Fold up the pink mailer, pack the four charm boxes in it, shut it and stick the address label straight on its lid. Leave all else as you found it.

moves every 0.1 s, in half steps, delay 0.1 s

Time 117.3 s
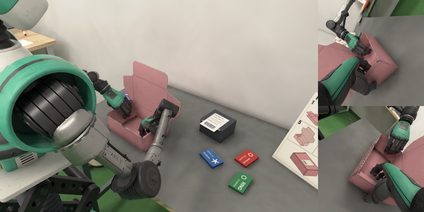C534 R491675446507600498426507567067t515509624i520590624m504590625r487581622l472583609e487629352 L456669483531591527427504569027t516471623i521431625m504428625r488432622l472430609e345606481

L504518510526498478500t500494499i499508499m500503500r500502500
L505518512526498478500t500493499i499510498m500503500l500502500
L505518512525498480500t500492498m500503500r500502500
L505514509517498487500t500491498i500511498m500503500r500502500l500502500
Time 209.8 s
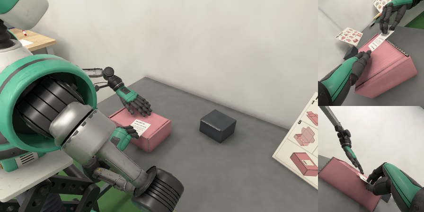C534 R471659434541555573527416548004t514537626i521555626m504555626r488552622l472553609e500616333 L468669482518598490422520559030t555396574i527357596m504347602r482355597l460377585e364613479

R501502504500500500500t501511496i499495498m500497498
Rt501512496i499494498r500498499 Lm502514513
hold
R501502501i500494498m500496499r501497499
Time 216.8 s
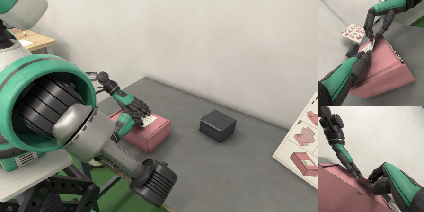C534 R476654449550555567533416544000t515541624i521553625m504553624r488549622l472552609e498621345 L466671479521597492416522550034t555396574i527353592m505342595r482352594l460377585e358614478

Li499505506m499506508r500505506
Rt500509497m500497499r500498499l500499500 L499516499i499506507m499507509r500506507
Li499506507m499508510r500506507
R504502502 Li499506507m499508510r500506507
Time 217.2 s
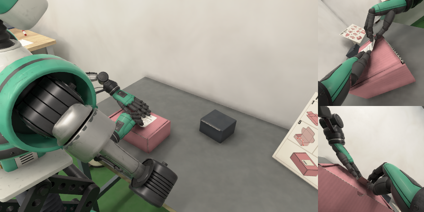C534 R476654449550555567533416544000t515541624i521553625m504553624r487549621l472552609e498621345 L466671479522597492416523550033t555396574i527354594m505342597r482353595l460377585e358614478

R506502500 Li499506507m499509510r500507507
Li499506507m499509510
Li499506507r501506507
Li499506507m500510511r501506507
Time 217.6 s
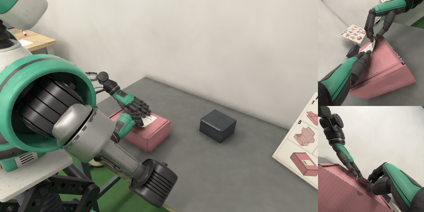C534 R476654449550555567533416544000t515542624i521553625m504553625r487549621l472551609e498621345 L466671479522597492416523550032t555396574i527356596m504344599r482355597l460377585e358614478

Lm500511511
Rt500504498i500497499m500499499 Lm500512512
Rt501500500i500499500m500499500r500500501
Rt500499500i500501500m500501500r500501500l500501500 Lm499512512
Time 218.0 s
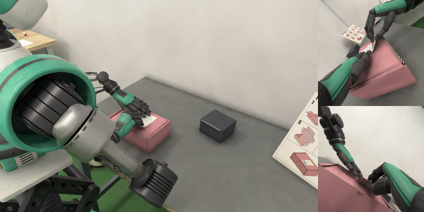C534 R476654449550555567533416544000t515541624i521553625m504553624r487549622l472551609e498621345 L467670479522597492416523550031t555396574i527356597m504345600r482355598l460377585e358614478

Rt500499500i500502500m500502500r500502500l500502500 Li500505505
Rt499498500i500503500m500503500r500503499l500503500 Lm499512512
Rt499497500i500503500m500503500r500504500l500504500 Lm500512513
Rt498489500i500509500m500509500r500511500l500513500 Li499505505
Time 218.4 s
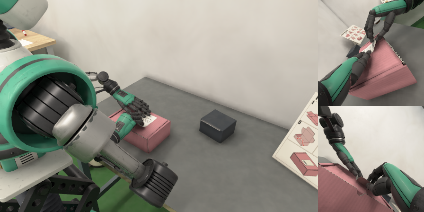C534 R476654449550555567533416544001t516539624i521555625m504555625r487551621l472554609e498621344 L467670479523597492416524550030t555396574i527357597m504345600r482356598l460377585e358614478

Rt498488500r500509500l500511500 Lm499513513r501505505
Rt498488500m500506501r500510500l500508500 Lm499513513
R501500501i500502501l500504500
Rt498494500 Li499505505m499514513
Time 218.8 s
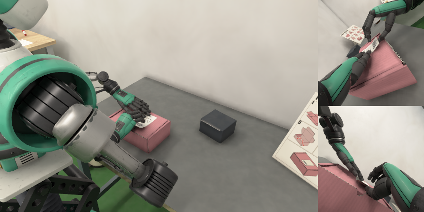C534 R477654449550554567533416543020t516529624i521564625m504564625r487564621l472566609e498621345 L467670479523597492417524550030t555396574i527357597m505345601r482356598l460377585e358614478

hold
Rt498495501 Lm499514514r501504504
Li499505506m499514514
R500500500t498496502
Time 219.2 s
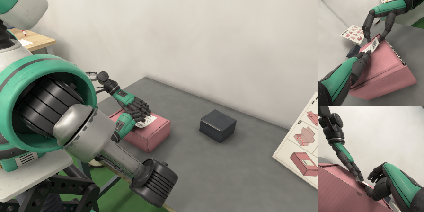C534 R476654449550554567533416543021t516528623i521564626m504564625r487565621l472567609e498621345 L467670478523597492417524550030t555396574i527357597m504346601r482356598l460377585e358614478

Li499505505m499515514
R501500499t498497501 Li499505505
hold
Lm499515514
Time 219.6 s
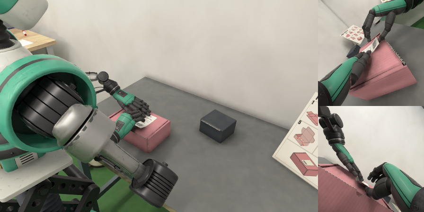C534 R476653449550555567533416543022t515528625i521564626m504564625r487565621l472567609e498621344 L467670478523597492417524550030t555396574i527357597m504346601r482356598l460377585e358614478

R501500501 Li499504504
Rt497498500 Lm499516515
Rt497499500 Lr501503504
R500500500 Li499504505
R497498497 Lr501503503
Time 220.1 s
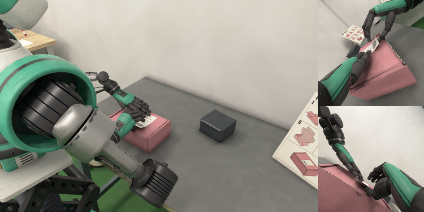C534 R476653449550555567533416544022t513527625i521564626m504564625r487565621l472567609e498621344 L467670478523597492417524550030t555396574i527357597m504346601r482356598l460377585e358614478

R495496494t501501500 Li499504504r501503503
R493496490t502502500
R491498487 Lr501502503
R488498484 Li499503504m499517516
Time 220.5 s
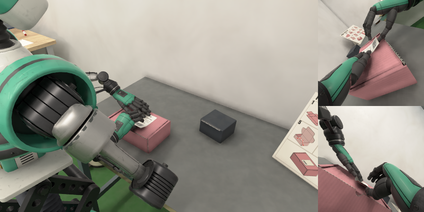C534 R475653447550555567533416544021t514528625i521564626m504564625r487565621l472567609e498621343 L467670478523597492417524550030t555396574i527357597m504346601r482356598l460377585e358614478

R488498484 Li499504504
R488498484 Li499503504r501504504
R493498490
hold
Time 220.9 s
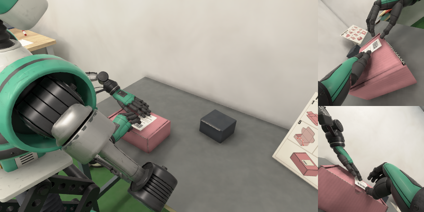C534 R472652443550555567533416543020t514529625i521564626m504564625r487565621l472567609e497621341 L467670478523597492417524550030t555396574i527357597m504346601r482356598l460377585e358614478

Lm500518516r501502502
Li500504504
Lm500518517r501502502
hold
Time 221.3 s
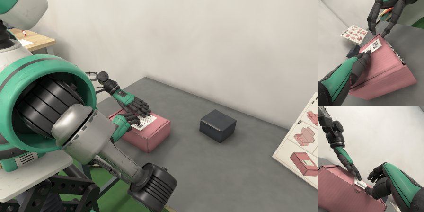C534 R472652443550555567533416544020t514529625i521564626m504564625r487565621l472567609e497621341 L467670478523597492417524550030t555396574i527357597m504346601r483356598l460377585e358614478

Li499503503r501501501
R500502503 Lm499519517
Lm499518517
hold
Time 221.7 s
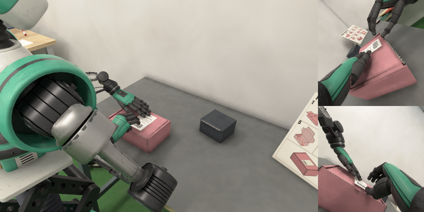C534 R472652443550555567533416543020t514529625i521564626m504564625r487565621l472567609e497621341 L467670478523597492417524550030t555396574i527357597m505346601r483355598l460377585e358614478

Lm499519517r500501502
Lm499518516
Lr500502501
R500496489496500501500t501496500i500505500m500505500r500505500l501505500 Lm499520517r500501501
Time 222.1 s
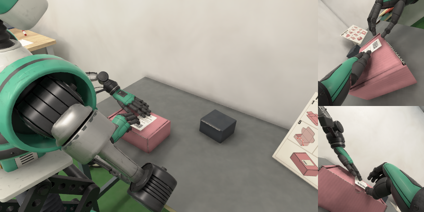C534 R472652443550555567533416543020t514529625i521564626m504564625r487565621l472567609e497621341 L467670478523597492417524550030t555396574i527357597m504346601r482355598l460377585e358614478

R500488465488502508500t501492500i500508500m500508500r500508500l501508500e514482474 Li500503503r500501500
R512492451481502515500t500493500e524468458 Lr500502501
R536506456477502519500
R553524475472500520500 Lm500520518r500502502
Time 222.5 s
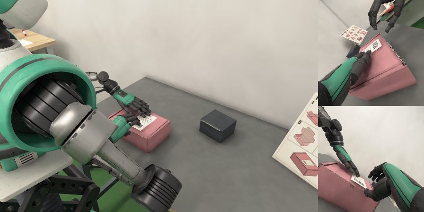C534 R473651436547564561539423551035t515522625i521571626m504572625r487573621l473574609e499618337 L467670478523597492417524550030t555396574i527357597m504346601r482356597l460377585e358614478

R555534495471500522500
R544536506477500516500
R528534512 Lr501502503
R515526513497500503500 Lm500521518
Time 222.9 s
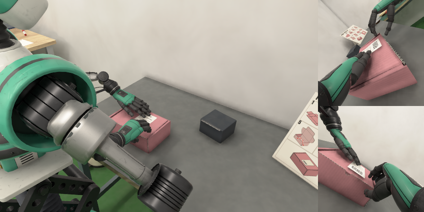C534 R482658434538578550547438563036t515521625i521572626m504572625r487573621l473575609e504611331 L467670478523597492417524550030t555396574i527357597m504346601r482356597l460377585e358614478

R507520510 Lr500502503
R505514506 Lr500501501
R503510503 Lm499521519
R503510503 L490522501
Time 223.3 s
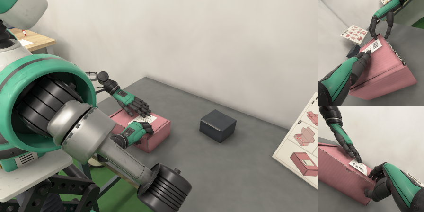C534 R483661436537578550547438562036t515521625i521572626m504573625r487573621l473575609e504612332 L467670478523597492416524550030t555396574i527357597m504346601r483356598l460377585e358614478

R503510503 L483520499
L473520495
L462520489i500502503m502521518
L464520487
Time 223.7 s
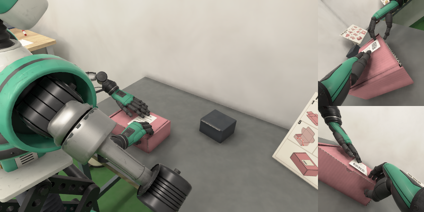C534 R483661436538578550547437562036t515521625i521572626m504573625r487573621l473575609e504612332 L465670477522597492416523549030t555396574i526357597m500346601r482356598l460377585e356614478

Ri499501499 L473520492i501502503
L485522495m505521518
Li502502502
Rm500499502 Li502502503m506521518
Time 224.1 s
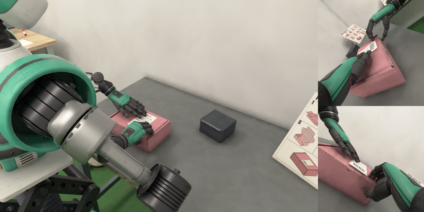C534 R483661436538578550547437562037t515521625i520573625m504573624r487573621l473575609e504612332 L462670476522597492415523548030t555396574i525356597m498347602r482356598l460377585e352613478

R501500501500500500500i501500501 Li503502502m507521518r500500501
hold
Rm500500501 Lm508521518
Lm509521518
Li502502502r500500499
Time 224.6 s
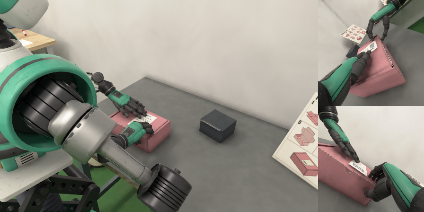C534 R483661436538578550547437562037t515521625i521573626m504572626r487573621l473575609e504612332 L462670476522597492415523548030t555396574i527356597m500347602r482355598l460377585e352613478

R501500501500500500500 Lm510521518r500500499
hold
Rm500500499 Li501503503m511522517
Lm511522517
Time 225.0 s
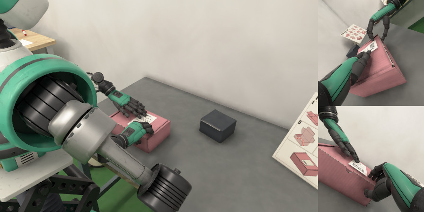C534 R483661436538577550547437562037t515521625i521573626m504572626r487573621l473575609e504612332 L462670476522597492415523548030t555396574i528356597m501347602r483355597l460377585e352613478

Rt500499500i500501500m500502499r500502500l500502500 L487520495m512522517
Rt500498500 L476520486m511523518
L466520475i500502502m511523518
L459522462i500502502m510523518
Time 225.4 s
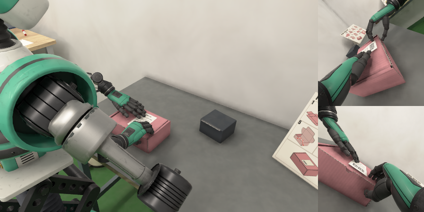C534 R484661436538578550547437562039t515520625i521574626m504574625r487575621l473577609e504612332 L460670475522597492415523548029t555396574i527357597m504348602r483355597l460377585e351613478

L456522453m509523518
L454524447
L454524447i500502503m509523519
L458522452
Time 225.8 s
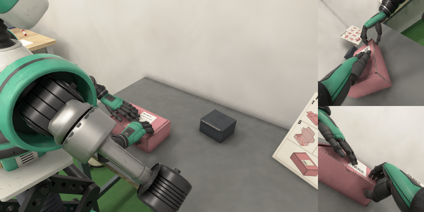C534 R483661436538578550547437562040t515519625i521574626m504574625r487575621l473577609e504612332 L454670468522597492415523547028t555396574i527358598m504348602r483355597l460377585e344611477

L463518458i500501501m509522518
R500500500 L473502471m509521517
L486486485i501500500m509520517
L500474500i500498498
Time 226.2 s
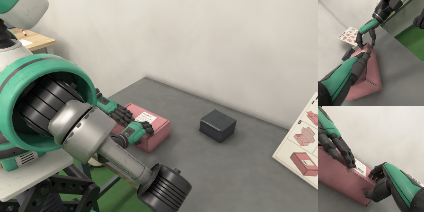C534 R483661436538578550547437562040t515519625i521574626m504574625r487575621l473577609e504612332 L449668461521598493415522548026t555396574i527359599m509353608r483355597l460377585e338608476

L514474512m505517513
L536480530m503512509
L560486548m500508505
L580494557m497503502
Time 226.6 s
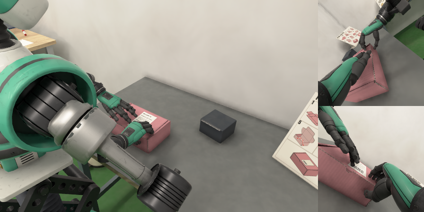C534 R483661436538577550547437562040t515519625i521574626m504574625r487575621l473577609e504612332 L455664466518598493415519550020t556396574i527357597m516366619r483355597l460377585e346609478

L586500554m496499500
L571514544m495496498
L550524530m493492494
L526532517m493492493
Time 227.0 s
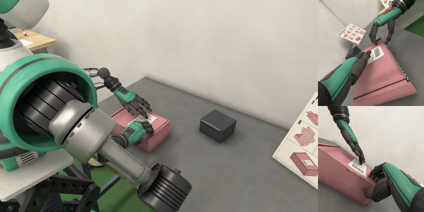C534 R483661436538578550547437562040t515519625i521574626m504574625r487575621l473577609e504612332 L470665475517598493416519550024t555396574i527357597m513358613r483355597l460377585e361614479

L511534509m492495495
L503534506m493498498
L499532501m494500500
L493526493m493503504e499500501
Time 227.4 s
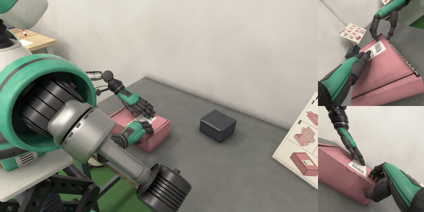C534 R483661436538577550547437562040t515519625i521574626m504574625r487575621l473577609e504612332 L471670476519598492416520551031t555396574i527356597m509345600r483355597l460377585e363615477

L487520483m493504505r500501501
L474516472m493504506
L460516463m495506507r501501502
L452516452i502503503m499508509
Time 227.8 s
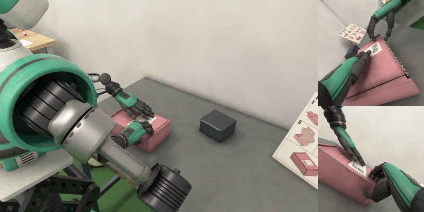C534 R483661436538578550547437562040t515519625i521574626m504574625r487575621l473577609e504612332 L469671473520598492416521549033t555396574i525354594m499342597r481353594l460377585e360615477

L448514444i502504504m500509510r502503504
L450514440i502504505
L451516442i503503504m504509510r502503504
L455516446i503504505m506509511r503504505
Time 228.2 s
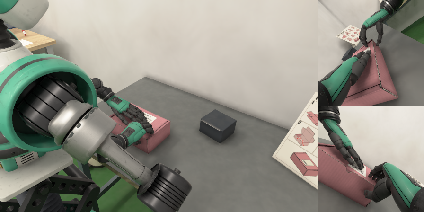C534 R483661436538578550547437562040t515519625i521574626m504574625r487575621l473577609e504612332 L460671462520598493415521548032t555396574i526355595m494344597r481353595l460377585e349614476

L459512453m508509511
L470496468i502505505m509509511r503505506
Rt500501500 L482480484i501505505m509510512
L492470497m508510511r501503503
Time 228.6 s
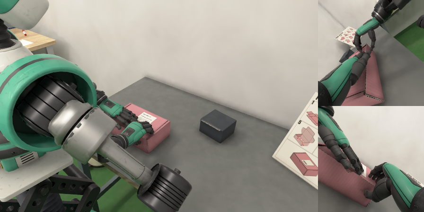C534 R483661436538578550547437562040t515519625i521574626m504574625r487575621l473577609e504612332 L455670457519598493415520549029t555396574i527358598m499346601r483356599l460377585e344612475

R500498500 L493464504m509507508
R499492499497500503500 L485452519i499498498m507505505r499498497
R497482494 L475440534500500503500i499497497m500497496r498497497
R492458483 L460436551500494506500i499497497m496495495
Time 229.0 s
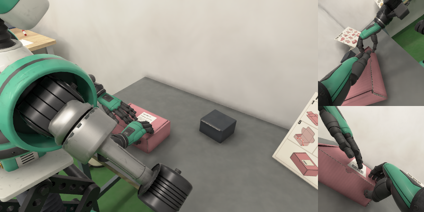C534 R483660436537579550548438562040t515519625i521574626m504574625r487575621l473577609e504612331 L452662459517598494415518550024t555396574i527359599m510355611r484357599l460377585e343609477

R497436473497498500500 L448440559500486508500m495493493
R532430473494490503500 L441444563501480510500m497495495
R574442477491482505500 L438452563502476511500
R601454483490480507500 L440456564502474514500
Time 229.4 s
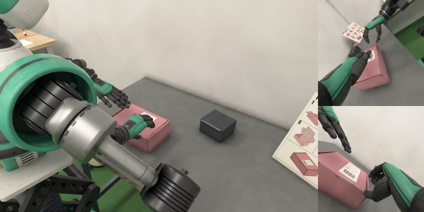C534 R489647430533581549544441568040t515520625i521574626m504574625r487575621l473577609e509599321 L440649473512599497409512539029t555396574i527357597m504347603r482355598l460377585e331593481

R607462486490478507500 L441458563502472514500
R600468487491480505500 L445462559501476513500m500500499
R587474488491482505500 L451468551502480511500
R571478491494486505500 L462474541501484510500
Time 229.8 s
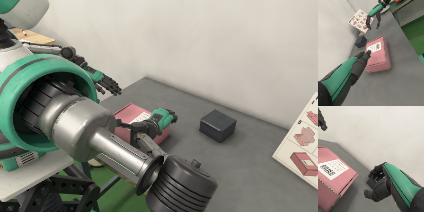C534 R508641428523585547536448577040t515520625i521574626m504574625r487575621l473577609e509580309 L429641484503600499403503523029t555396574i527357597m504347602r482355598l460377585e323579480

R557480494496490504500 L470478533501486507500
R533490497 L482488519
R510496499500498500500
R500500500
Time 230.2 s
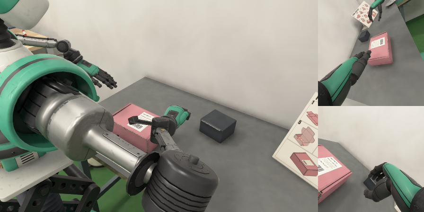C534 R515639427519587546533450580040t515520625i521574626m504574625r487575621l473577609e508576307 L424638489500600500401501516029t555396574i527357597m504347602r482355598l460377585e320574479

hold
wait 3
R499500499
hold
hold
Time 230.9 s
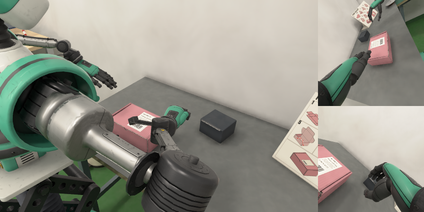C534 R515639427519586546533450580040t515520625i521574626m504574625r487575621l473577609e508576307 L424638489500600500401500517029t555396574i527357597m504347602r482355598l460377585e320574479

hold
hold
hold
hold
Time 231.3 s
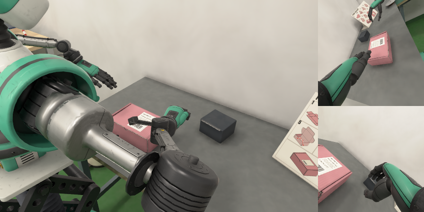C534 R515639427519586546533450580040t515520625i521574626m504574625r487575621l473577609e508576306 L424638489500600500401500517029t555396574i527357597m504347602r482355598l460377585e320574479

hold
hold
hold
hold
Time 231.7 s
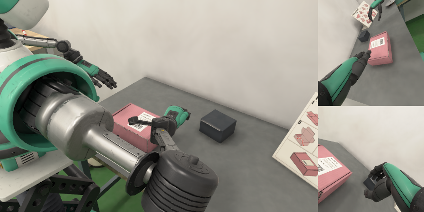C534 R515639427519586546533450580040t515520625i521574626m504574625r487575621l473577609e508576306 L424638489500600500401500517029t555396574i527357597m504347602r482355598l460377585e320574479

done
